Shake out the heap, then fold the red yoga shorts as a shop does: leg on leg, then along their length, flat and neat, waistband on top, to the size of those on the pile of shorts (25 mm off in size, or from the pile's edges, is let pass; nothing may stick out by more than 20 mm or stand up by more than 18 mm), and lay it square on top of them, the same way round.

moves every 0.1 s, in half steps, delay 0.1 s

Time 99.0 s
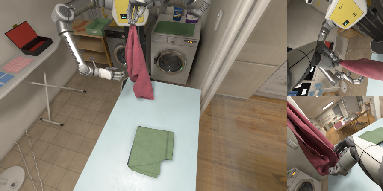C552 R446674439562541567573500432064t512511633i525591635m506592635r489592631e373590471 L478592446460590483555509417000t518451634i527443637m505452632r489449631e572585476

R531504509503482497500 Lt504467482
R530504512502482496500 Lt504467482
R529506514501484498500 Lt504467482
R525506519503488499500 Lt504467482
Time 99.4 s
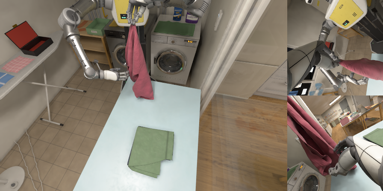C552 R452675440553538576582500443064t512511633i525591635m506591635r489592631e381595468 L478592446460590483555509417000t518451634i527443637m505452632r489449631e572585476

R519506521503490499500 Lt504467482
R516506524503492499500 Lt504467482
R515508528501494498500 Lt504467482
R514508529501494498500 Lt504467482
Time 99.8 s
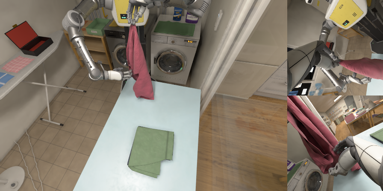C552 R457677444547537580586500449064t512511633i525591635m506591635r489592631e386597467 L478592446460590483555509417000t518451634i527443637m505452632r489449631e572585476

R514508529503496499500 Lt504467482
R513508531503496499500 Lt504467482
R513508531 Lt504467482
R510506528500498500500e514504497 Lt504467482
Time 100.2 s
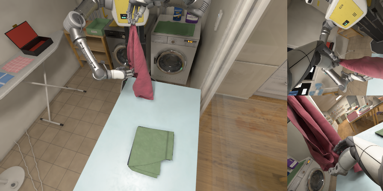C552 R460679450545535582588500452064t512511633i525591635m506591635r489592631e387598466 L478592446460590484555509417000t518451634i527443637m505452632r489449631e572585476

R509504525501498498500e512504498 Lt504467482
R508504523 Lt504467482
R507504520 Lt504467482
Lt504467482
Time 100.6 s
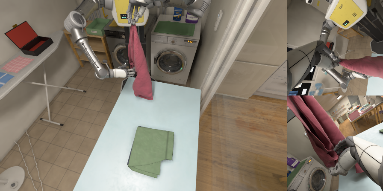C552 R462680455544534583589500454064t512511633i525591635m506591635r489592631e388598466 L478592446460590484555509417000t518451634i527443637m505452632r489449631e572585476

Lt504467482
Lt504467482
Lt504467482
Lt504467482
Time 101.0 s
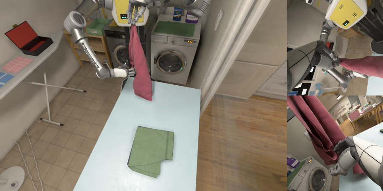C552 R463681456544534583589500453064t512511633i525591635m506591635r489592631e388598466 L478592446460590484555509417000t518451634i527443637m505452632r489449631e572585476

Lt504467482
Lt504467482
Lt504467482
Lt504467482
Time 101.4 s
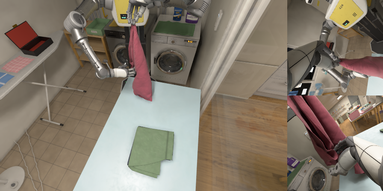C552 R463681456544534583589500453064t512511633i525591635m506591635r489592631e388598466 L478592446460590484555509417000t518451634i527443637m505452632r489449631e572585476

Lt504467482
Lt504467482
Lt504467482
Lt504467482
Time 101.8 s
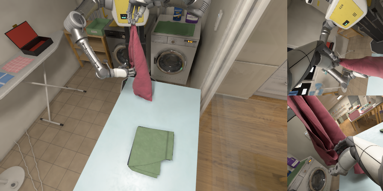C552 R463681456544534583589500453064t512511633i525591635m506591635r489592631e388598466 L478592446460590484555509417000t518451634i527443637m505452632r489449631e572585476

Lt504467482
Lt504467482
Lt504467482
Lt504467482
Lt504467482
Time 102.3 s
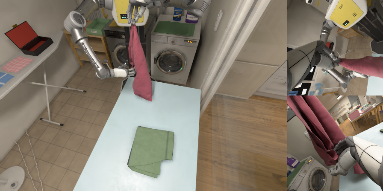C552 R463681456544534583589500453064t512511633i525591635m506591635r489592631e388598466 L478592446460590484555509417000t518451634i527443637m505452632r489449631e572585476

Lt504467482
Lt504467482
R500498504t501504500i500496500m500497500r500497500 Lt504467482
R501498507t501505500i500495500m500495500r500495500 Lt504467482
R502500510t500501500i500499500m500499500r500495500 Lt504467482
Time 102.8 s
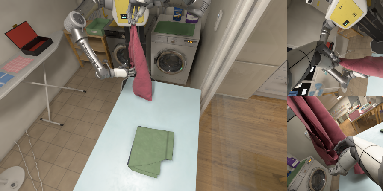C552 R463681456544534583589500453060t512513633i525589635m506589635r489591631e388598466 L478592446460590484555509417000t518451634i527443637m505452632r489449631e572585476

R504502512t500507500i500496500m500498500r500493500 Lt504467482
R505502515t500500501i500499500r500499500 Lt504467482
R505502515t500503500i500498500r500499500 Lt504467482
R505500515t500499500m500499500r500502500 Lt504467482
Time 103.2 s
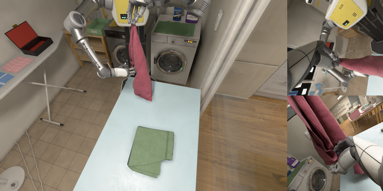C552 R464681458544534583589500453053t513516634i525585635m506587635r489585631e388598466 L478592446460590484555509417000t518451634i527443637m505452632r489449631e572585476

R505500515 Lt504467482
R504502512 Lt504467482
R504502510 Lt504467482
R502500510i500501500 Lt504467482
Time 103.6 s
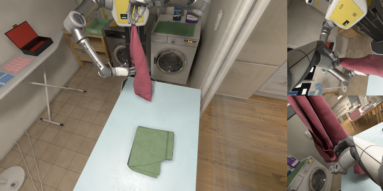C552 R465682461544534583588500453053t513516634i525585635m506586635r489586631e388598466 L478592446460590484555509417000t518451634i527443637m505452632r489449631e572585476

Lt504467482
Lt504467482
Lt504467482
Lt504467482
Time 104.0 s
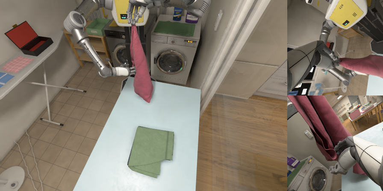C552 R465682461544534583589500453053t513516634i525586635m506586635r489586631e388598466 L478592446460590484555509417000t518451634i527443637m505452632r489449631e572585476

Lt504467482
Lt504467482
Lt504467482
Lt504467482
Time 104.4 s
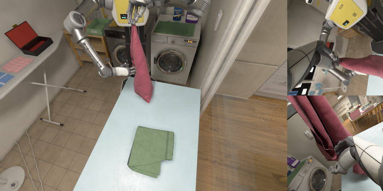C552 R465682461544534583589500453053t513516634i525586635m506586635r489586631e388598466 L478592446460590484555509417000t518451634i527443637m505452632r489449631e572585476

Lt504467482
Lt504467482
Lt504467482
Lt504467482
Lt504467482
Lt504467482
Lt504467482
Lt504467482
Lt504467482
Lt504467482
Lt504467482
Lt504467482
R498498504500502500500 Lt504467482
R500498506500508500500 Lt504467482
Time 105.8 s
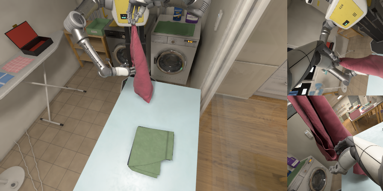C552 R465682461544534583589500453053t513516634i525586635m506586635r489586631e388598466 L478592446460590484555509417000t518451634i527443637m505452632r489449631e572585476

R499498508500516500500 Lt504467482
R498498510500520500500 Lt504467482
R497496512500522500500 Lt504467482
R499496513500526500500 Lt504467482
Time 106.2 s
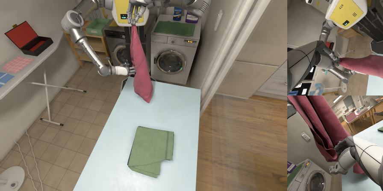C552 R466682462552534579584500445053t513516634i525586635m506586635r489586631e383597467 L478592446460590484555509417000t518451634i527443637m505452632r489449631e572585476

R499496513500528500500 Lt504467482
R499496513500528500500 Lt504467482
R501498513500528500500 Lt504467482
R503498514500530500500 Lt504467482
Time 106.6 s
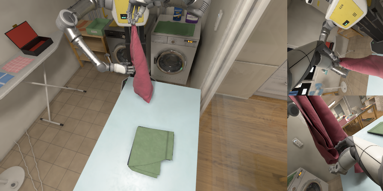C552 R466682463566534567571500430053t513516634i525586635m506586635r489587631e373597470 L478592446460590484555509417000t518451634i527443637m505452632r489449631e572585476

R504496512500530500500 Lt504467482
R502496512500528500500 Lt504467482
R504498512500526500500 Lt504467482
R504498510499524497500 Lt504467482
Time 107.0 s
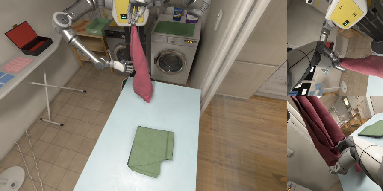C552 R467681465578534552555500417053t513516634i525586635m506586635r489587631e361602476 L478592446460590484555509417000t518451634i527443637m505452632r489449631e572585476

R504496510499522497500 Lt504467482
R503498508500520500500 Lt504467482
R501498507500514500500 Lt504467482
Lt504467482
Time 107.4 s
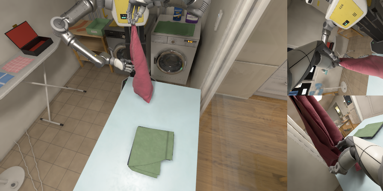C552 R469681466586534539541500409053t513516634i525586635m506586635r489587631e351612483 L478592446460590484555509417000t518451634i527443637m505452632r489449631e572585476

Lt504467482
Lt504467482
Lt504467482
Lt504467482
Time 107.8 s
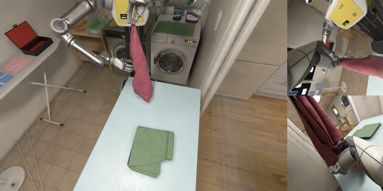C552 R469681466587534536538500408053t513516634i525586635m506586635r489587631e349615485 L478592446460590484555509417000t518451634i527443637m505452632r489449631e572585476

Lt504467482
Lt504467482
Lt504467482
Lt504467482
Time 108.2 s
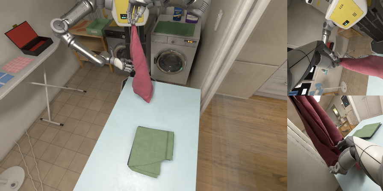C552 R469681466587534536539500408053t513516634i525586635m506586635r489587631e349615485 L478592446460590483555509417000t518451634i527443637m505452632r489449631e572585476

Lt504467482
Lt504467482
Lt504467482
Lt504467482
Lt504467482
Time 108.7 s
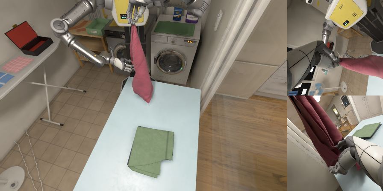C552 R469681466587534536539500408053t513516634i525586635m506586635r489586631e349615485 L478592446460590484555509417000t518451634i527443637m505452632r489449631e572585476

Lt504467482
Lt504467482
Rt500501500i500499500m500499500r500499500 Lt504467482
R503498503t501505500i500495500m500495500r500495500 Lt504467482
R504496502 Lt504467482
R506496502t501504500i500495500m500495500r500495500 Lt504467482
R506494502t501503500i500496500m500495500r500495500 Lt504467482
R506496502t500503500i500496500m500495500r500495500 Lt504467482
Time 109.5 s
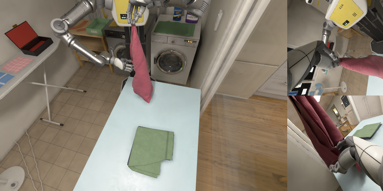C552 R469681466587534536539500408042t514521634i525580635m506580635r489581631e350615485 L478592446460590483555509417000t518451634i527443637m505452632r489449631e572585476

R506496502t500503500i500496500m500495500r500495500 Lt504467482
Rt501503500i500496500m500495500r500495500 Lt504467482
Rt501503500i500496500m500495500r500495500 Lt504467482
R501498503t501504500i500496500m500495500r499495500 Lt504467482
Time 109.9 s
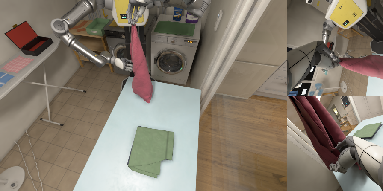C552 R470680466587534536539500408033t514525634i525575635m506573635r489574631e350615484 L478592446460590484555509417000t518451634i527443637m505452632r489449631e572585476

Ri500496500m500495500r499495500 Lt504467482
Rt501503500i500496500m500495500r500495500 Lt504467482
Rt501503500i500496500m500495500r500495500 Lt504467482
Rt501504500i500496500m500495500r500495500 Lt504467482
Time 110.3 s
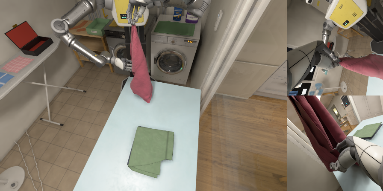C552 R470680466587534536539500408023t515528634i525570635m506567635r489567631e350615484 L478592446460590483555509417000t518451634i527443637m505452632r489449631e572585476

Ri500496500m500495500r500495500 Lt504467482
Rt501504500i500496500m500495500r500495500 Lt504467482
Rt501504500i500496500m500495500r500495500 Lt504467482
Rt501504500i500496500m500495500r500495500 Lt504467482
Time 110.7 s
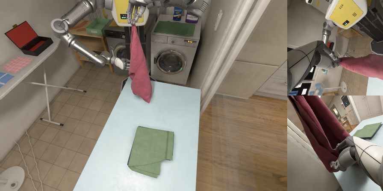C552 R470680466587534536539500408013t516533634i525564635m506561635r488561631e350615484 L478592446460590483555509417000t518451634i527443637m505452632r489449631e572585476

Rt501504500i500496500m500495499r500495500 Lt504467482
Rt501504500i500496500m500495499r500495500 Lt504467482
Rt501504500i500496500m500495500r500495500 Lt504467482
Rt501504500i500495500r500496500 Lt504467482
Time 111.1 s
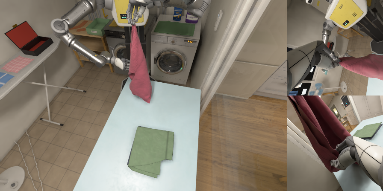C552 R470680466587534536539500408003t516537634i525559635m506555635r488555631e350615484 L478592446460590483555509417000t518451634i527443637m505452632r489449631e572585476

Rt501504500i500495500m500497500 Lt504467482
Rt501505500i500495499 Lt504467482
Rt501506500i500495499 Lt504467482
Lt504467482
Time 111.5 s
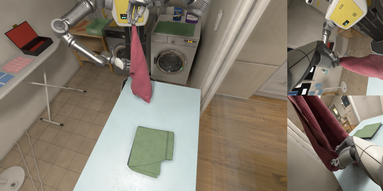C552 R470680466587534536539500408000t516538635i526555635m506554636r488551631e350615484 L478592446460590483555509417000t518451634i527443637m505452632r489449631e572585476

Rt502515495i497493497m500494497 Lt504467482
Rt504529488i495485494m499489495 Lt504467482
Rt505540480i494479490m499486492 Lt504467482
Rt505539480i495478489 Lt504467482
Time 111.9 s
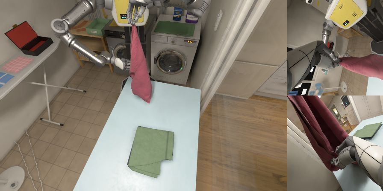C552 R470680466587534536539500408000t517540635i524554636m506553636r488551631e350615484 L478592446460590483555509417000t518451634i527443637m505452632r489449631e572585476

Rt505538481 Lt504467482
Rt505538481 Lt504467482
Rt505538481 Lt504467482
Rt505537481 Lt504467482
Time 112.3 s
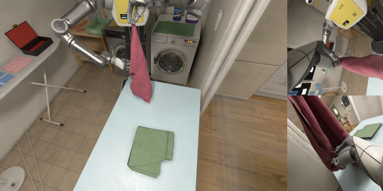C552 R470680466587534536539500408000t517541635i525554636m504552636r488551631e350615484 L478592446460590483555509417000t518451634i527443637m505452632r489449631e572585476

Rt505537481 Lt504467482
Rt505537481 Lt504467482
Rt505537481 Lt504467482
Rt505537481 Lt504467482
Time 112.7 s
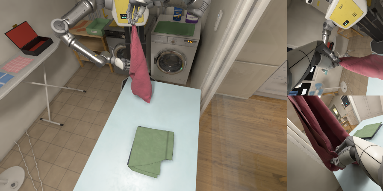C552 R470680466587534536539500408000t517541635i525554636m504552636r488551631e350615484 L478592446460590483555509417000t518451634i527443637m505452632r489449631e572585476

Rt505537481 Lt504467482
Rt505537481 Lt504467482
Rt505537481 Lt504467482
Rt505537481 Lt504467482
R495492502499502502500t505537481 L506498502500496500500t504467482
R487484499498504504500t505537481 L509498499503490499500t504467482
R484480498495504507500t505537481 L514500497503486497500t504467482
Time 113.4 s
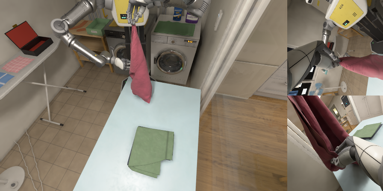C552 R470680466587534536538500408000t517541635i525554636m504552636r488551631e349615485 L478592445460590483556509418000t518451634i527443637m505452632r489449631e572585476

R482482497495506507500t505537481 L515500495505484498500t504467482
R482482497495506507500t505537481e483484510 L518500494505482498500t504467482
R480482496494506508500t505537481e481488514 L518502494505480498500t504467482
R479482498494506510500t505537481 L520502493505478498500t504467482
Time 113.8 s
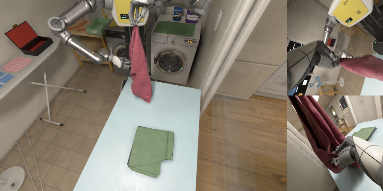C552 R466677464586540531534499406000t517541635i525554636m504552636r488551631e344613488 L482592444464592482565511425000t518451634i527443637m505452632r489449631e576585478

R477482497494506510500t505537481 L523502492505478498500t504467482
R480478496494506510500t505537481 L523502492505478498500t504467482
R484476498494506510500t505537481e462566560 L523502492505476498500t504467482
R483476499494506510500t505537481e463602580 L524504488507474499500t504467482
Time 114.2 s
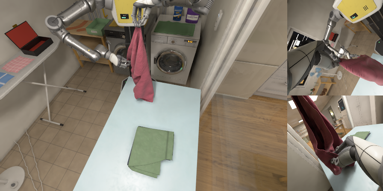C552 R461673462584548526531497405000t517541635i525554636m504552636r488551631e337614495 L486594441469593480577513437000t518451634i527443637m505452632r489449631e581585482

R477476497494508510500t505537481e476584568 L526504489507474499500t504467482
R479472493491508511500t505537481 L526504489507474499500t504467482
R482472492490508513500t505537481 L531506487507474499500t504467482
R482474491492508514500t505537481 L532508485507474499500t504467482
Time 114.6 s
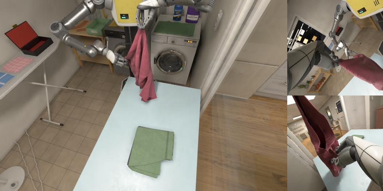C552 R456669461581556519526495404000t517541635i525554636m504552636r488551631e331630509 L492595438474594480587515453000t518451634i527443637m505452632r489449631e586584486

R484472491492510514500t505537481 L532506485505472498500t504467482
R484468491491508516500t505537481 L531506487504472500500t504467482
R486466492491508516500t505537481 L531506489506472500500t504467482e522494524
R489464491491508516500t505537481 L533508488506472500500t504467482e521492524
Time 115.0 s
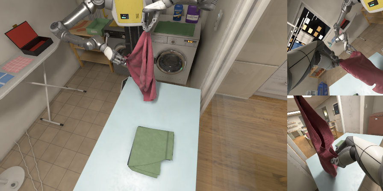C552 R452664458575565511521492403000t517542635i525554636m504552636r488551631e329630511 L499597435478595480595516472000t518451634i527443637m505452632r489449631e591583491

R491462490491508516500t505537481 L534506486504472502500t504467482
R492462488491508518500t505537481 L537508485502474501500t504467482
R495462487491508518500t505537481 L536508487502474501500t504467482
R498460490492508518500t505537481 L536510487503474503500t504467482
